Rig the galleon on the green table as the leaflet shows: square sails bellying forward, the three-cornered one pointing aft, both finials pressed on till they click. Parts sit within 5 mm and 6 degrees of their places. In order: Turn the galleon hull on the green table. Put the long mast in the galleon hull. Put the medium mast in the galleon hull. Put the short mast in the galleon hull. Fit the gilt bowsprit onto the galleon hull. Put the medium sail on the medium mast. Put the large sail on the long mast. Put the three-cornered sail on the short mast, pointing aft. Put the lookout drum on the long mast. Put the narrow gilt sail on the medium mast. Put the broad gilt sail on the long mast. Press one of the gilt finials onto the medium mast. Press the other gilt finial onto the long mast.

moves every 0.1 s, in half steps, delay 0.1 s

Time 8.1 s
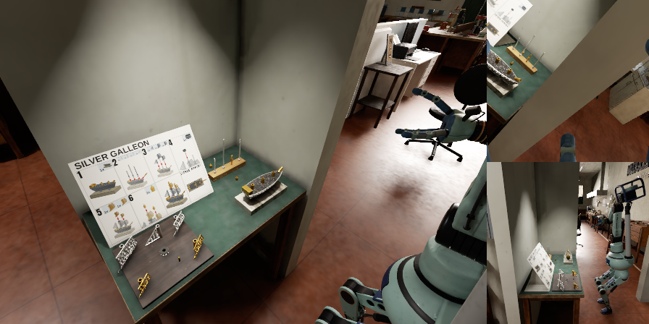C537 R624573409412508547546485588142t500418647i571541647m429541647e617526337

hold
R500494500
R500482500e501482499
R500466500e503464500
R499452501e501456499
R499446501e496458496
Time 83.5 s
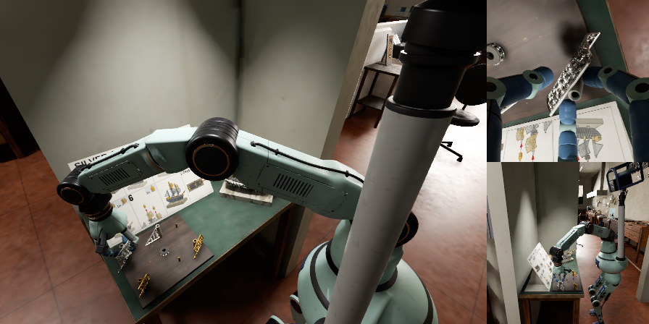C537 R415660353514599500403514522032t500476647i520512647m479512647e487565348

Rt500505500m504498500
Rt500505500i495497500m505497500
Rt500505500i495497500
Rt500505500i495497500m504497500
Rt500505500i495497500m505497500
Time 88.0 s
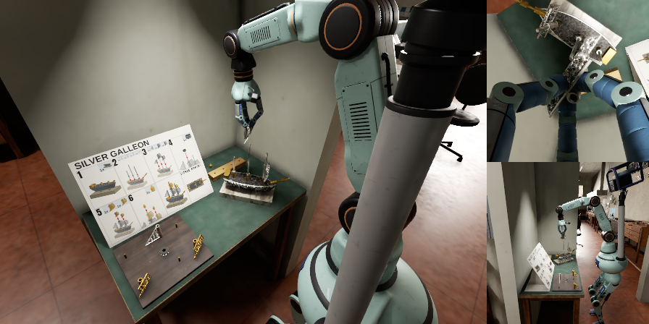C537 R507595433517598496404517522006t500491645i510505646m489506647e549511369

hold
hold
R508504497500502494500
R518506495500504489500
R518508495500504489500
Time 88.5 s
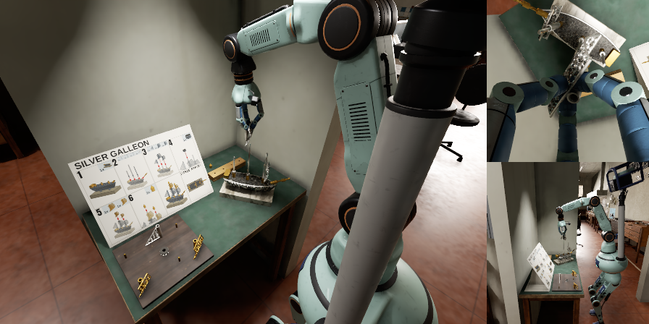C537 R509596433520598496405520523006t500491645i510505646m489506647e548511370

R514508497500502492500
R507508498
R503508500501500499500
R500510500
R500510500
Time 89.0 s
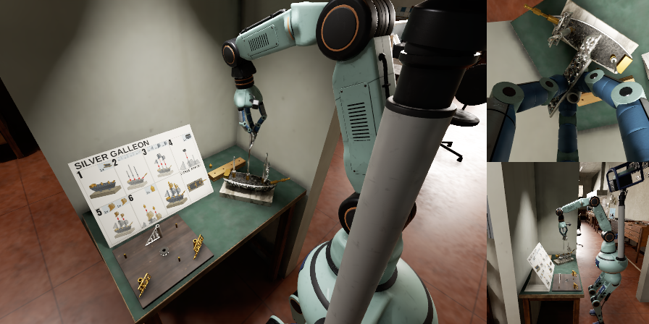C537 R511598432525597496406525525006t500491645i510505646m489506647e548511370

Rt500505498i487497494m514495493
hold
hold
R499518501
R500540503503500500500
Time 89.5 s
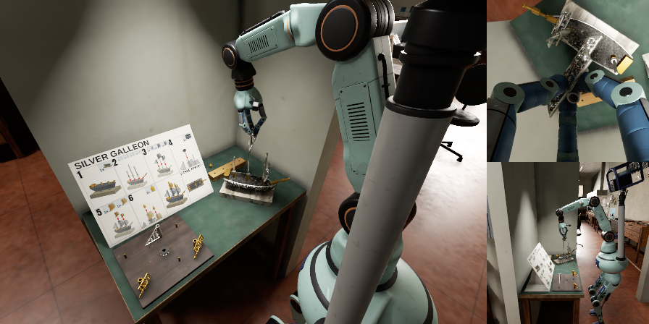C537 R511600432525597496406525525006t500492645i510506647m489506647e548512370

R500560503
R500572503501498499500
R499584501
R500590500
R500584500
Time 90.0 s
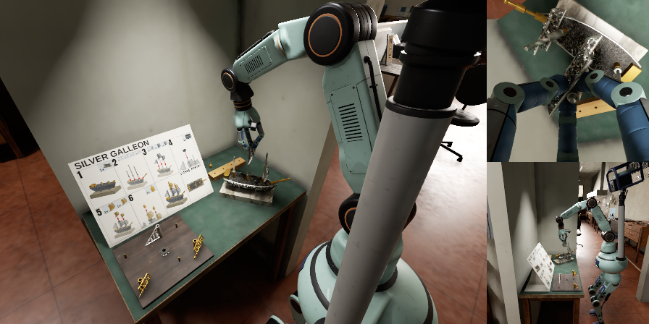C537 R511619433526597497406526524006t500492645i510506647m489506647e544515375

R500572500
R500554500
R500536500
R500518500
R500506500
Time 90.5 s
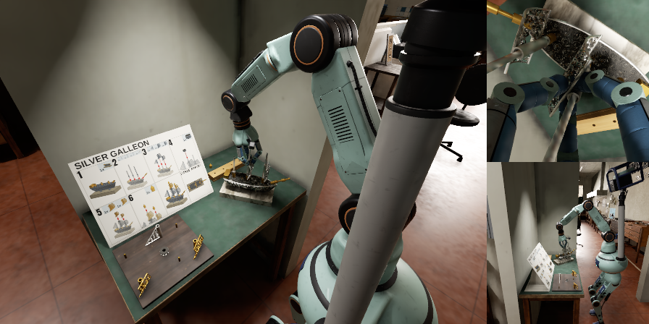C537 R511634433526597497406526524006t500492645i510506647m489506647e539520381

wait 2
Rt500502499i493499497m507497496
R500502500500502503500t500501500i499500500m501500500
R499500501499502504500t500498500i502501500m498501500
R497500500499500504500t500496500i504502500m497502500
R497500500497500506500t500489500i507505500m493504500
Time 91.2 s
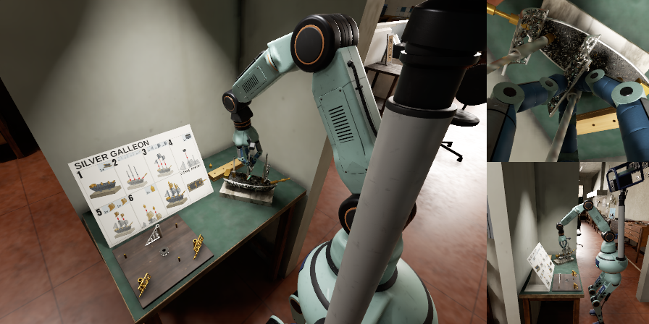C537 R511634433524597497406524525009t500491646i512506647m488507647e539520381

R497500500499500507500t500488500i508506499m492505499
R497500500499500507500t500492501i505504500m495503500
R497496500497500506500i502501500m499501500
R499476501
R500454500
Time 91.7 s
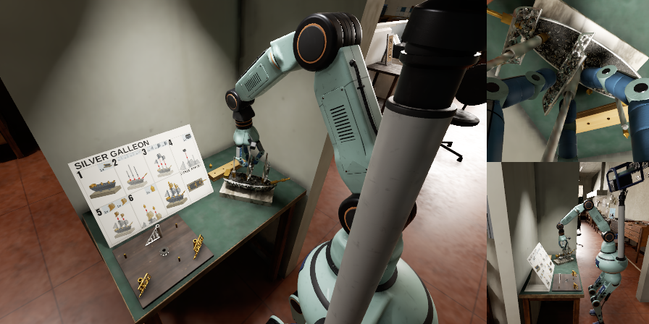C537 R510633433518598495405519524028t500479647i519511647m481511647e541519380

R501440499i499500500
R500434500
R500432500
R500432500
R500436500500498500500
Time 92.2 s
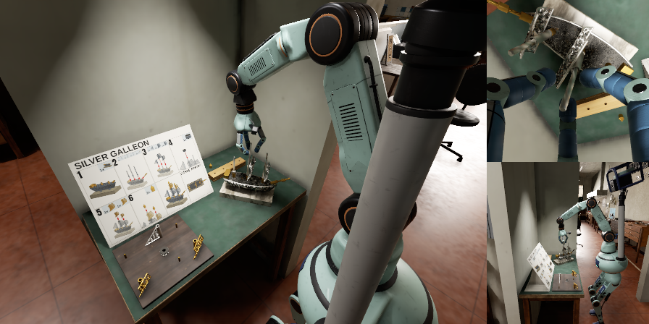C537 R510618433518598495405519524027t500479647i518511647m482511647e545515375

R496442496500496500500
R478450482499488501500
R458464466496480502500
R436482448496472504500
R423498436496466504500
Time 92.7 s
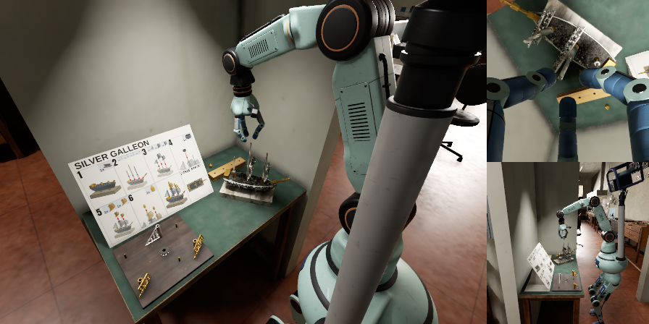C537 R506604429517598496403518516027t500479647i518511647m482511647e547511369

R418510432496464504500
R418518432495464506500
R419522435496464507500
R419526435497464506500
R418532432497464506500
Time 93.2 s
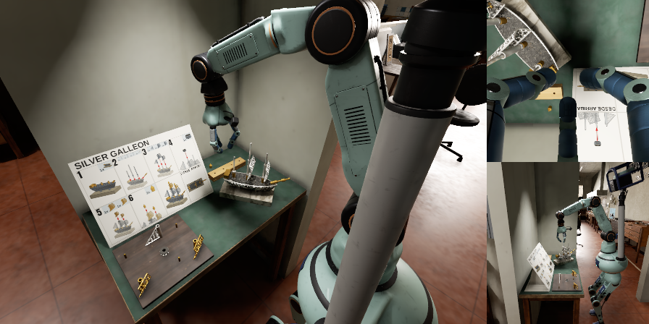C537 R483606412514599498402513482027t500479647i518511647m482511647e540513365

R421536435497466506500
R423540436497464506500
R423544436497464506500
R424548437497466506500
R424552440497466506500
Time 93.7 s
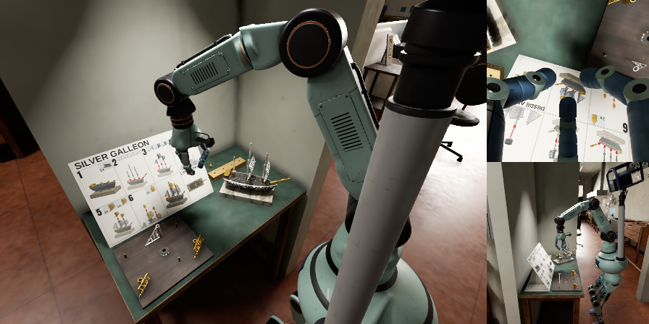C537 R462616394511599501414509451027t500479647i518511647m482511647e528518363

R429558442499466504500
R432562444499468504500
R435570447500468506500
R442576454500470506500
R453584462499472504500
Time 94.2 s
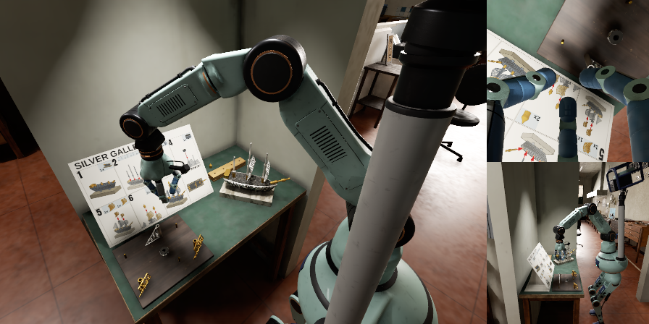C537 R440634378506600503435506424027t500479647i518511647m482511647e509532359

R467586474499476504500
R483572486500484503500
R496552496500492503500
R501526501
hold
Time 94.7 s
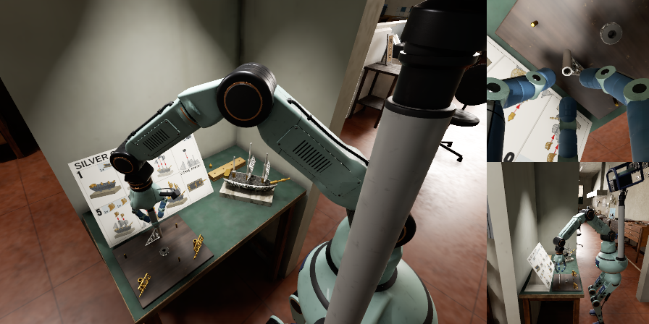C537 R434652373504600503447505415027t500479647i518511647m482511647e502540358

hold
R500500500
R500504500500498500500t500501500
R500518500501496499500t500504498i496497498m505497498
R499532501503494500500t500503500i498498500m502499500
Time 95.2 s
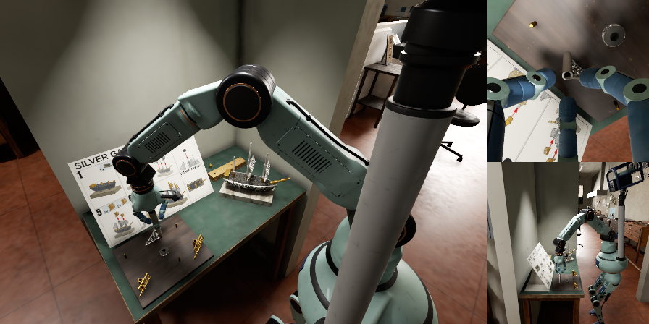C537 R434654373504600503448505415026t500479647i518511647m482511647e502541359

R499536501t500503499i496498499m504498499
R501532501t500505498i494496497m506496497
R501518501t500501500i499499500m502499500
Rt500499501i502501501m498501501
Rt500497502
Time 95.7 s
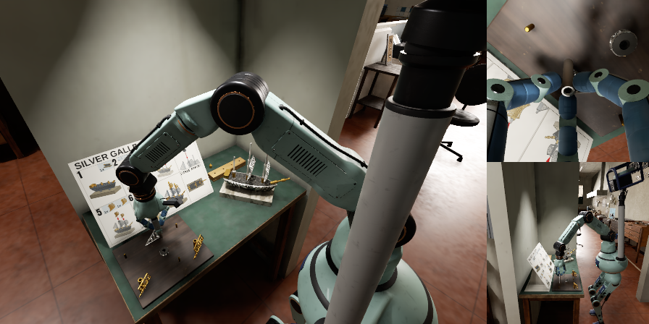C537 R434661373504600504450506413014t500484645i513507645m488507645e499545359

hold
Rt500504501i497499501m503498501
Rt500505500
Rt500506500i496498500m504498500
Rt500506500i495497500m505497500
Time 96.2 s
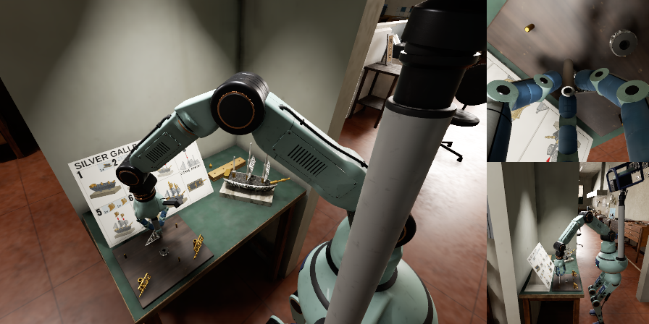C537 R434661373504600504450506413013t500487647i513508647m488507647e499544359

Rt500505500i495497500m505497500
Ri498499500m505497500
Rt500503498i496498497m504498497
Rt500506496i492495494m508496494
Rt500508495i489493493m510494493
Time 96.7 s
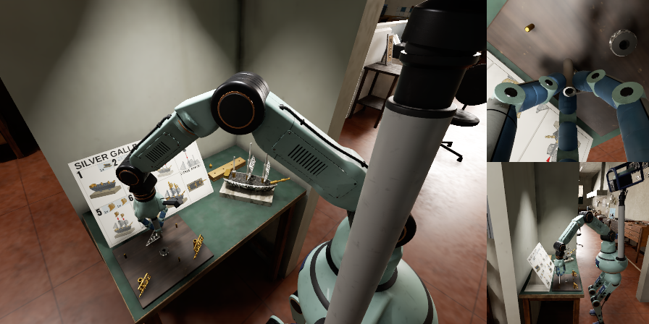C537 R434661373504600504450506413008t500489647i512507647m490506648e499544359

Rt500506496i492495495m508496495
R500496500t500506497m507496496
R500480500
R499460499i491495495
R500442500500504500500
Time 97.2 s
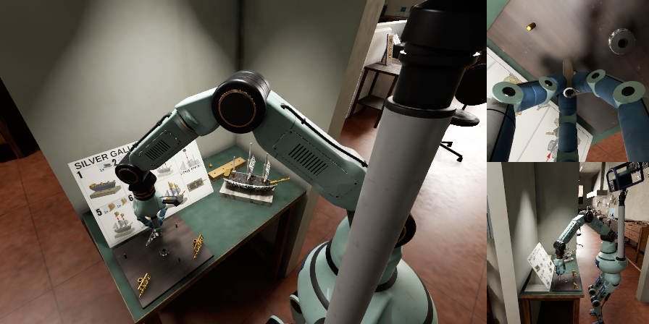C537 R434656373504600505450506413007t500490646i511506646m490505646e501542358

R506430505500510500500m508496496
R519418518500516500500t500507497
R532414533500520500500
R543418545499522501500i490494495m509495495
R550424555499524501500t500508496i489493494m510495494
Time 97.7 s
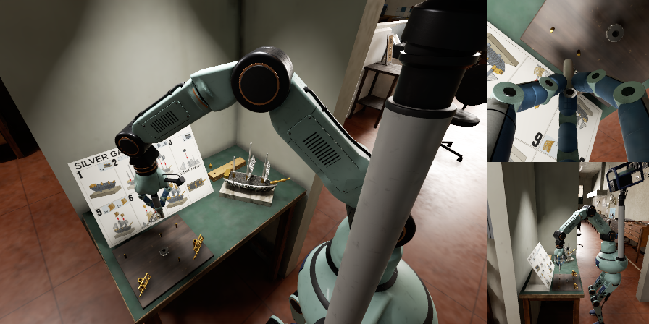C537 R440635380503600504438505422007t500490646i511506646m490505646e512530360

R556430560500526500500m511495494
R559438563500528500500i488493494
R562444566500528500500
R565448569499528501500
R566454570499528501500
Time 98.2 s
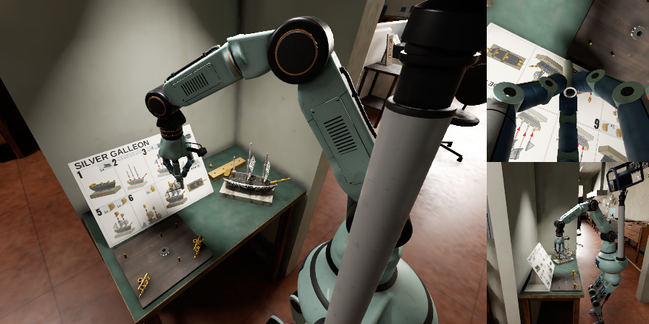C537 R457619397502600502420503440006t500490646i511506647m491506646e528519364

R568458571500530500500
R566462573500530500500
R568466574500530500500
R571470577500530500500
R571476577500530500500
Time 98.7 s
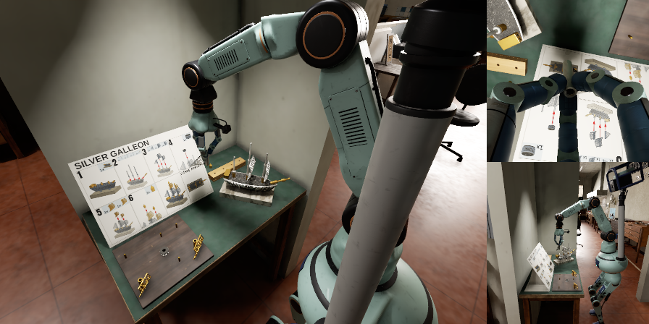C537 R474610414501600501407502462006t500490646i511506647m491506646e538514366

R571484577500530500500
R570492574500530500500
R563506567500526500500
R549520554500522500500
R529532533500514500500i488494493m509495495
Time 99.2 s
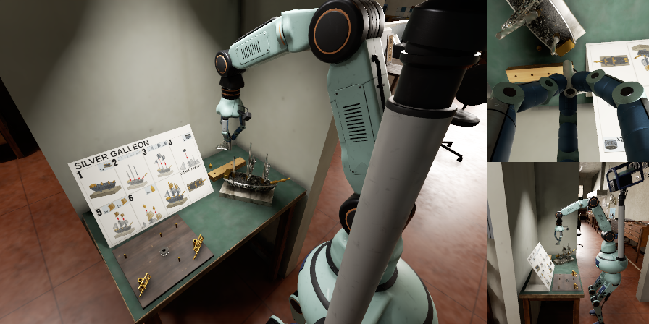C537 R492608433500600500401500488006t500490646i511506647m491506646e545513371

R512536514500506500500
R503524503
R500506500503502500500
hold
hold
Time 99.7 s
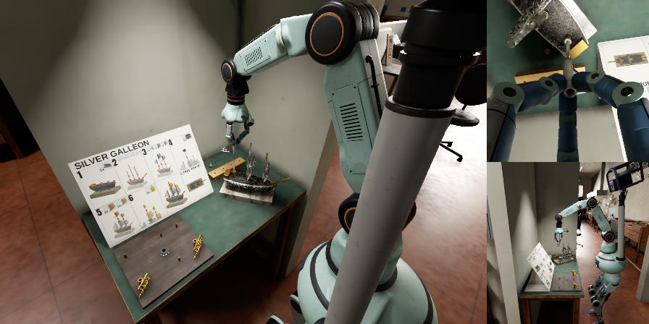C537 R495614436500600501400500494006t500490646i511506647m491505646e545515374

R501506501497504503500
R504512501495508506500
R504514501496508504500
R501514501497506503500
R500512500
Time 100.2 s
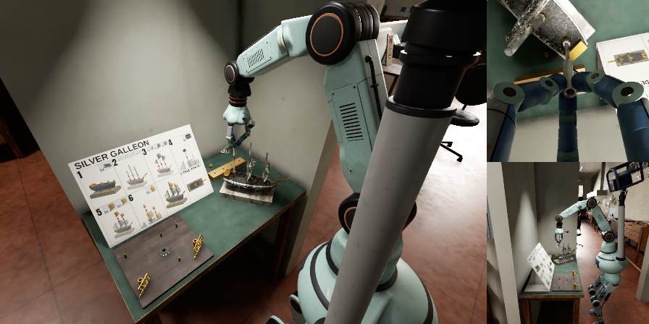C537 R496616436497600498400497498006t500490646i511506647m491505646e545515375

R500510500499502501500
R500508500
R500508500
R500506500
hold
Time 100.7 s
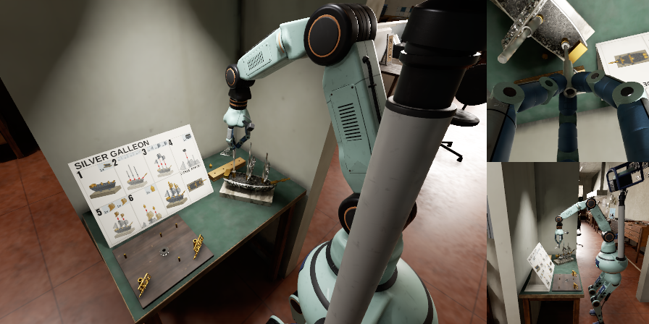C537 R496619436496600497400496500006t500490646i511506647m491505646e544516376

hold
hold
R500520500
R500542503
R500558503
R500560500
